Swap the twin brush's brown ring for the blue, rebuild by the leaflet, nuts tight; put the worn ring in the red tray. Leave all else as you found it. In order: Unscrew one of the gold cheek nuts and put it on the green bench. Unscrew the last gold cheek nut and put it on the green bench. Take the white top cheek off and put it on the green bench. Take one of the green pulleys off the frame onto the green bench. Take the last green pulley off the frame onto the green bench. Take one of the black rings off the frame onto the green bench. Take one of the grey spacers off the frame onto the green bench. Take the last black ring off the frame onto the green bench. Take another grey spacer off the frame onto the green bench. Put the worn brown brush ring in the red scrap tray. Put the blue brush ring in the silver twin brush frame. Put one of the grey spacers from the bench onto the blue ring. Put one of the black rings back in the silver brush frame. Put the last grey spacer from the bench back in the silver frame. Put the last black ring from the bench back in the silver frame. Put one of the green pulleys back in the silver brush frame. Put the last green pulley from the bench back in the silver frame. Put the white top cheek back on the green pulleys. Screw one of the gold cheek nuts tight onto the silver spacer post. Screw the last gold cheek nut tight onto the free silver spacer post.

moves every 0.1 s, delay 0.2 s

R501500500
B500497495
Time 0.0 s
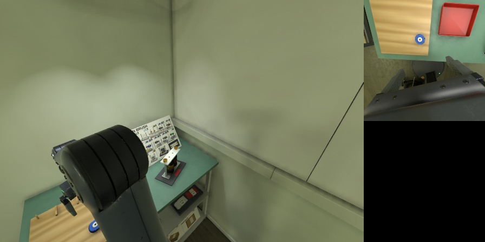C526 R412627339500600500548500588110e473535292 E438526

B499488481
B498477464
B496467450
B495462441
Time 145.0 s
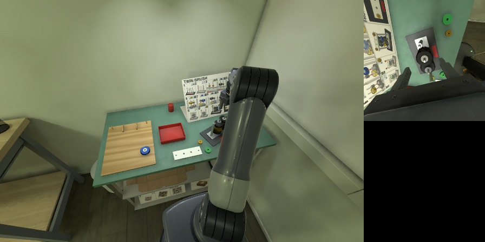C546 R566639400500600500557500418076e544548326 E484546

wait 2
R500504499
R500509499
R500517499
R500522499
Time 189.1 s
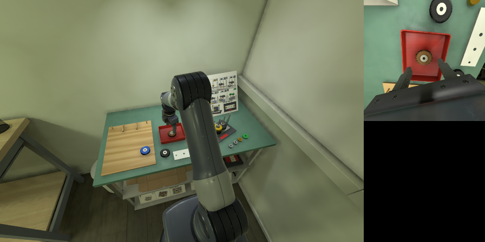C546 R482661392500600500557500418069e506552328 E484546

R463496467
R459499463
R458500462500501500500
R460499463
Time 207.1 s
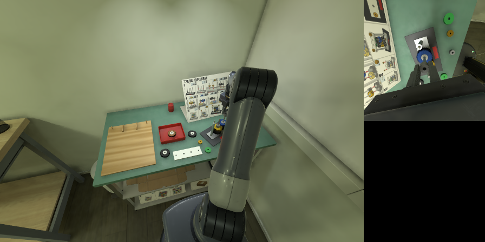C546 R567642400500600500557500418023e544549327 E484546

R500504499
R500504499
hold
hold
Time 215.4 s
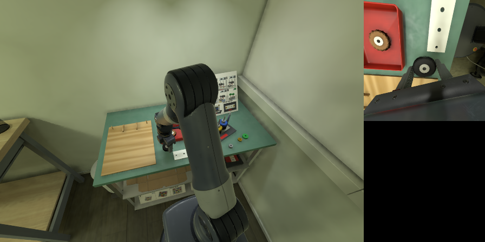C546 R485663362500600500557500418057e510540312 E484546

R551469523
R550469522
R551469523
R551470523
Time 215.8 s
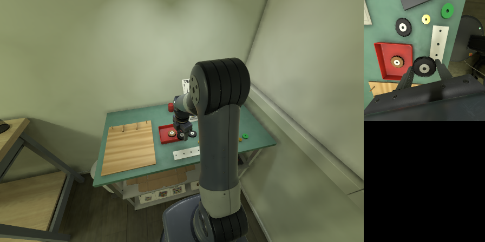C546 R506650372500600500557500417057e521536308 E484546

R551474523
R554478524
R555486525500499500500
R553493524
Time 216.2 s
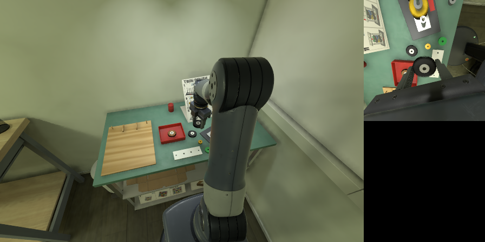C546 R529637382500600500557500418057e529536310 E484546

R549498522
R540503518
R528511512500500499500
R516517507
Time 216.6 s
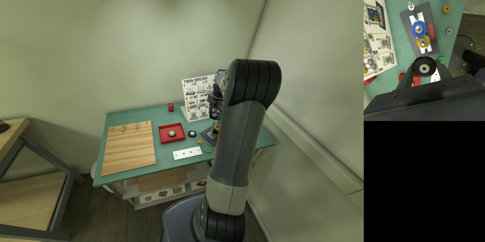C546 R551634391499600500557500418057e537541317 E484546

R508516503
R502511500
R500505499
hold
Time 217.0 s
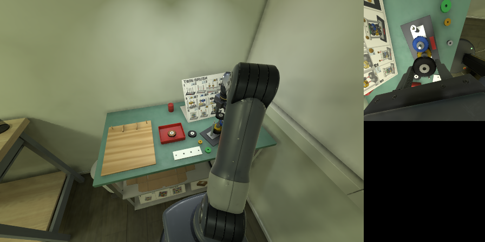C546 R558641394500600500557500418057e540544322 E484546

R500500499
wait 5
R499499499
hold
hold
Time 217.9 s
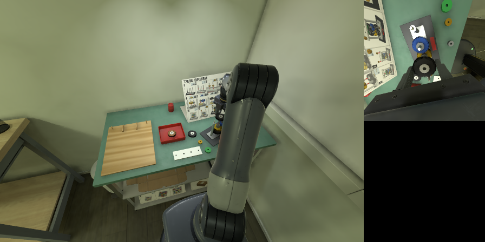C546 R558642394500600500557500418057e540544322 E484546

R500500499
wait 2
R500501499
R501503499
R501504499
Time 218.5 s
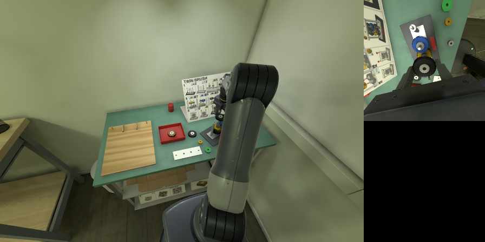C546 R557642394500600500557500418057e540544322 E484546

R500504499
R500504499
R500503499
hold
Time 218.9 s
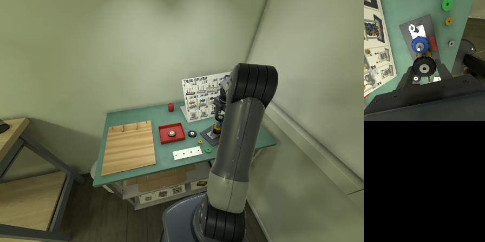C546 R558644394500600500557500418057e540545322 E484546

hold
hold
R500504499
R500510499
R500516499
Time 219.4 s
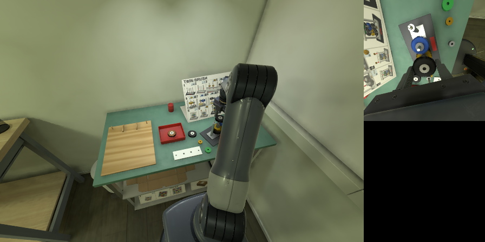C546 R558645394500600500557500418057e540545323 E484546

R500520499
R500519499
R500515499
R500510499
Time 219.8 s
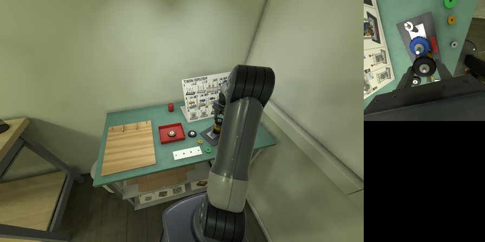C546 R558653394500600500557500418057e541548326 E484546

R500505499
R500502499
hold
hold
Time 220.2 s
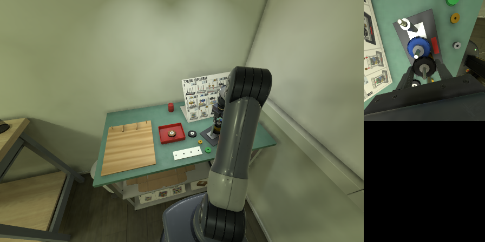C546 R558657394500600500557500418057e541549327 E484546

R500500499500500500515
hold
hold
R500499499
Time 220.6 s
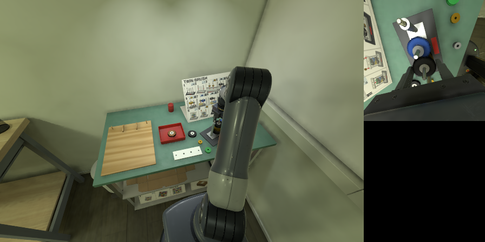C546 R558657394500600500557500418069e541549328 E484546

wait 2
R500492499
R500484499
R500472500
R501462499500500500470
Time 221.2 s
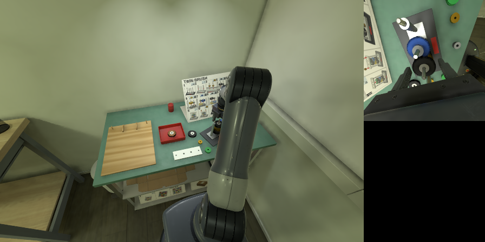C546 R558655394500600500557500418072e541548326 E484546

R503460496
R506464491
R515476479
R524489466
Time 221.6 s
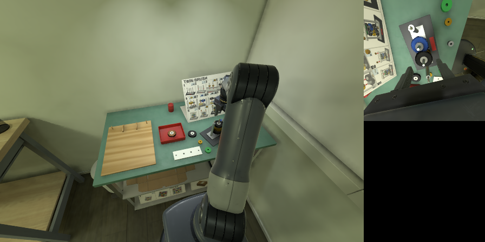C546 R558639393500600500557500418054e540542318 E484546

R530498458
R531505456
R526519463
R517532475500501500500
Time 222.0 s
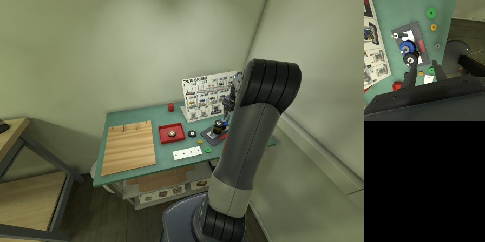C546 R569635378500600500557500418042e543536307 E484546

R509541487
R503541496
R500535499
R499526499
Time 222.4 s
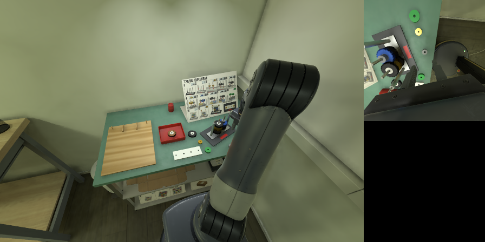C546 R577649368500600500557500418042e549538310 E484546

R499518499
R500514499
R500517500
R500522500
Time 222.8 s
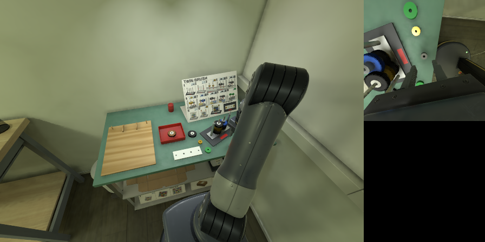C546 R575661368500600500557500418042e550543316 E484546

R500520499
R500512499
R500505500
hold
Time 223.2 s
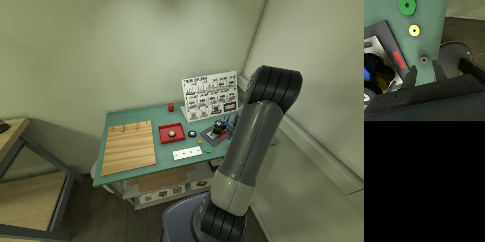C546 R576669368500600500557500418042e552546320 E484546

hold
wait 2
R500505499
R500511499
R500517500
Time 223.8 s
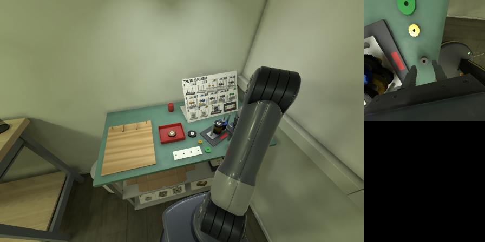C546 R576670369500600500557500418042e552547321 E484546

R500520500
R500517500
R499510499500500500475
R500504500
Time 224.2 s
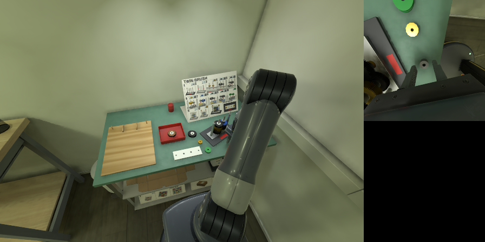C546 R576678369500600500557500418042e554551325 E484546

hold
hold
hold
hold
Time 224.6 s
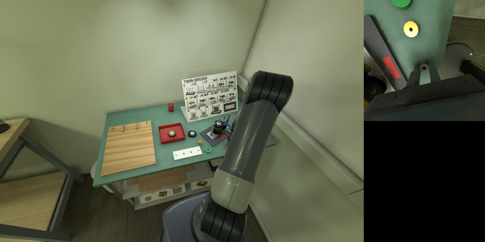C546 R576680369500600500557500418023e554552326 E484546

R499499499500500500492
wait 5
R500494499
R500485500
R500472500
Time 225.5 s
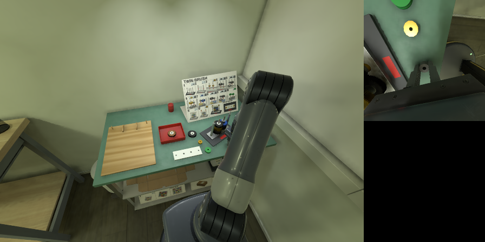C546 R575680369500600500557500418023e554551325 E484546

R500460500
R500450499
R500444500
R500442501
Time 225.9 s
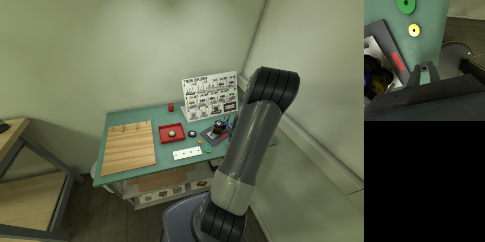C546 R575666369500600500557500418023e550543316 E484546

R498445503
R491454512
R483468523
R475483534
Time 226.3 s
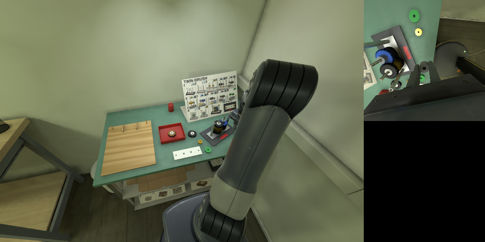C546 R576640369500600500557500418023e545535305 E484546

R470494541
R472501539500499500500
R476504533
R484511522
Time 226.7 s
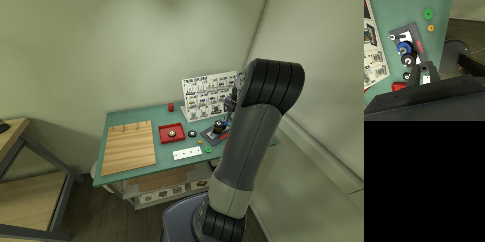C546 R565633385500600499557499418023e542539314 E484546

R491518512
R496516505
R499511501
R500505499
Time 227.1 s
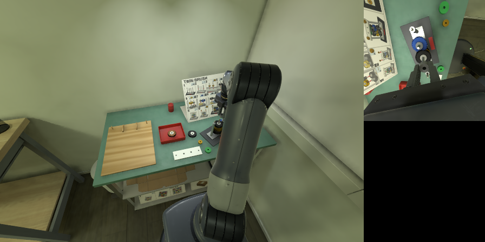C546 R558641394500600500557500418023e540544321 E484546

hold
hold
hold
R500501499
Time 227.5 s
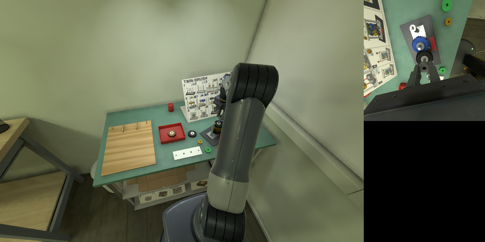C546 R557642394500600500557500418023e540544322 E484546

R500503498
R500505499
R500505499
R500505499
R500505499
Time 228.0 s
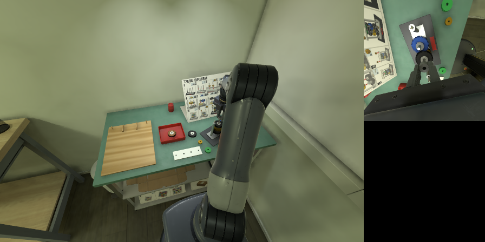C546 R557644394500600500557500418023e540545322 E484546

R500505499
R500505500
R500504500
R500505499
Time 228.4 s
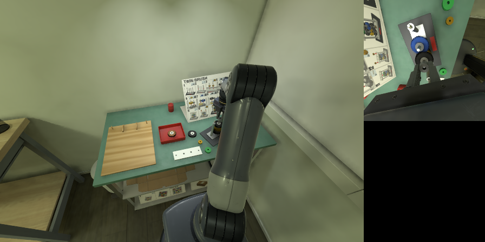C546 R557646394500600500557500418023e540546323 E484546

R500505499
R500505499
R500505499
R500505499
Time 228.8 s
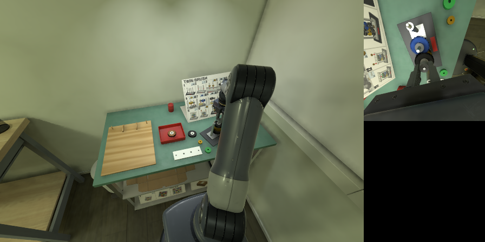C546 R557649394500600500557500418023e540546324 E484546

R500505499
R500505499
R500504499
R500504499
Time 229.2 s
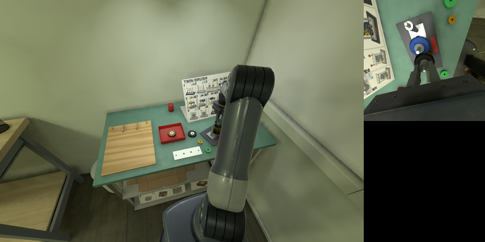C546 R557652394500600500557500418023e541547325 E484546

hold
hold
R501500500500500500515
hold
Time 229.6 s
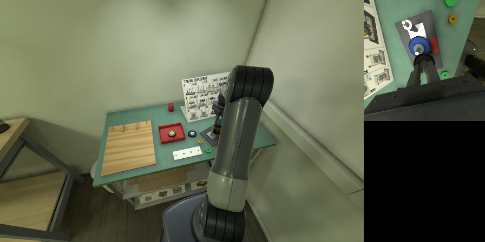C546 R557653394500600500557500418023e541548326 E484546

R500500499
hold
hold
hold
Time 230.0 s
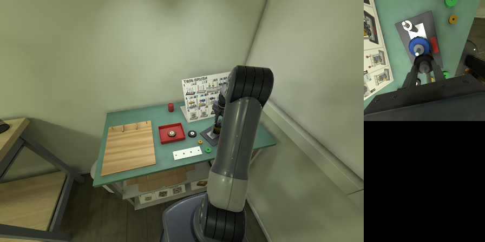C546 R557653394500600500557500418038e541548326 E484546

R500493500
R500485500
R500475499
R499467499500500500538
R494465499
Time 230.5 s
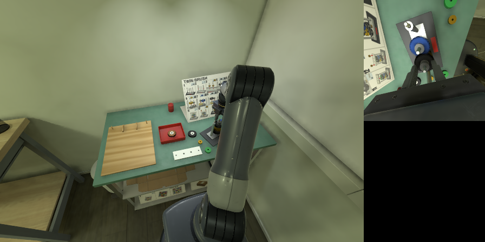C546 R557647394500600500557500418038e540546323 E484546

R485470499
R470482498
R457493498
R447498498
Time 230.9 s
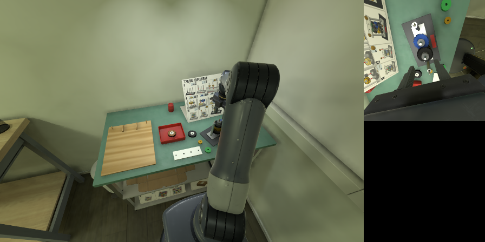C546 R553635394500600500557500418060e536542318 E484546

R443500498
R447506498
R456514498
R471528498500501501500
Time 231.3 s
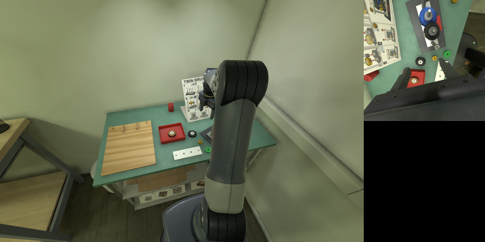C546 R529635394501600500557500418076e527541318 E484546

R484539499
R494541500
R499536499
R500527499
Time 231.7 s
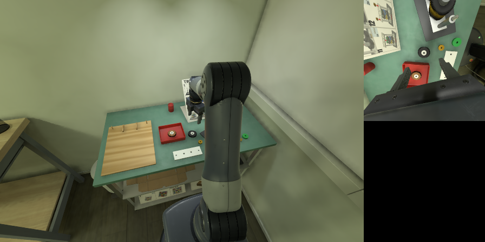C546 R518649394500600500557500418076e523545324 E484546

R500520499
R500515499
R501513499
R501516499
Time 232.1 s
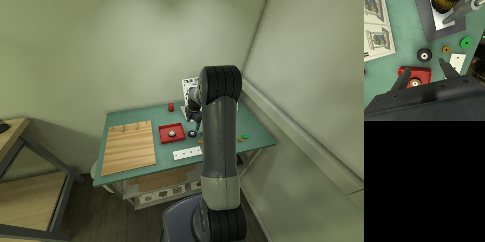C546 R518660393500600500557500418076e523549328 E484546

R501521499
R500517499
R500511499
hold
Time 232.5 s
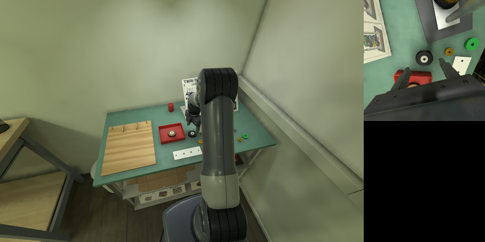C546 R518668393500600500557500418076e523552332 E484546

hold
R501499500
hold
hold
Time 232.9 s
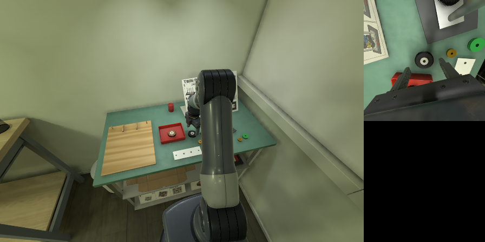C546 R518670393500600500557500418076e522553333 E484546

hold
R500505499
R500511499
R501517499
R501520499
R500517500
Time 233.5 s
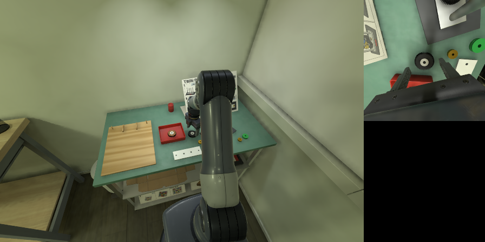C546 R518673394500600500557500418076e522555335 E484546

R500510499500500500475
R500504499
R501501499
hold
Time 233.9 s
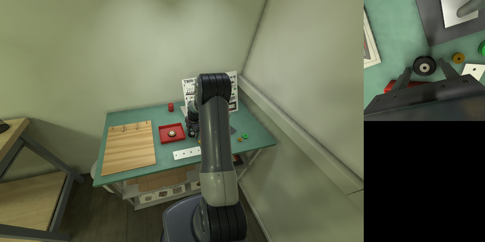C546 R518680393500600500557500418066e522558338 E484546

hold
hold
R500499499500500500492
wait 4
R500493500
R501484500
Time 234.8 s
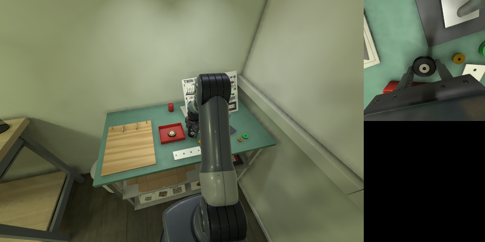C546 R518680393500600500557500418057e522558338 E484546

R501470499
R500457499
R500446499
R501440499
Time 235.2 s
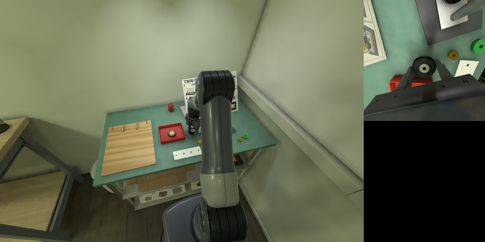C546 R518668393500600500557500418057e523552332 E484546

R503439500
R507444501
R520457503
R536470505
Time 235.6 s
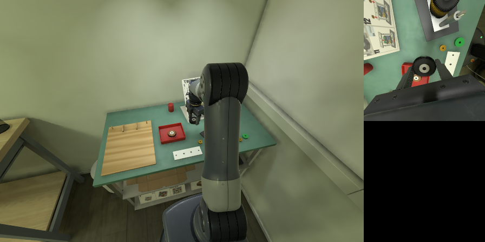C546 R519642394500600500557500418057e524543320 E484546

R551485507500500500500
R559496508
R560501509
R558500508
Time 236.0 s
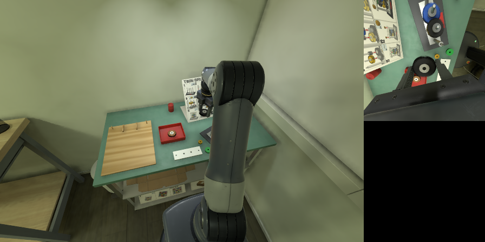C546 R540634397499600500557500418057e532542320 E484546

R551501507
R541503505
R529511503
R518518502
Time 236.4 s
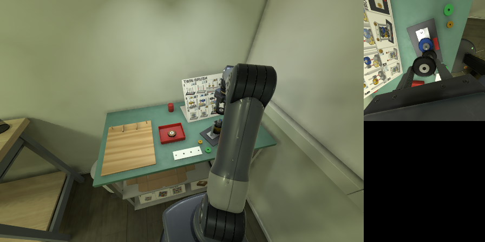C546 R562635400500600500557500418057e542546324 E484546

R507516501
R502511499
R500505499
hold
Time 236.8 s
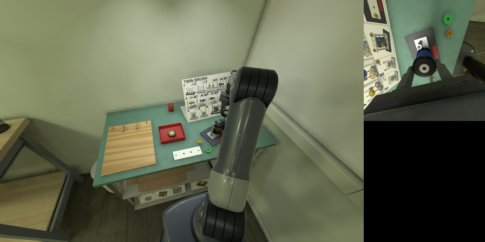C546 R567642400500600500557500418057e544549327 E484546

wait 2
R499500499
R499502499
R500504499500499500500
R500505499
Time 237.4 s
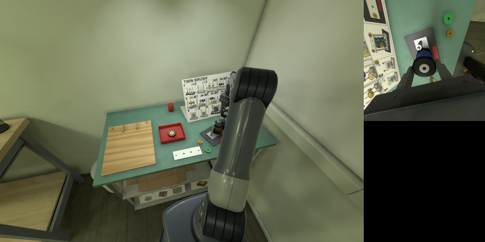C546 R566642400500600500557500418057e544549327 E484546

R500505499
R500505499
R500505499
R500505499
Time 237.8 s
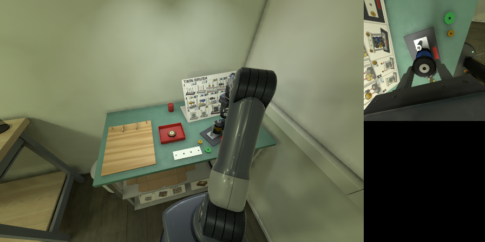C546 R566645400500600500557500418057e544550328 E484546

R500505499
R500504499
R500504499
R500505499
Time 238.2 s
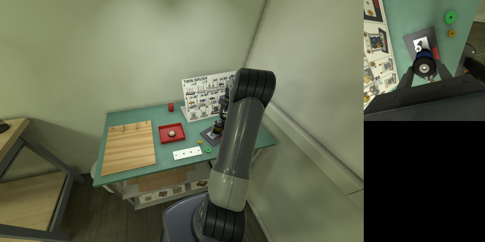C546 R567647400500600500557500418057e545551328 E484546

R500505499
R500505499
R500505499
R500505499
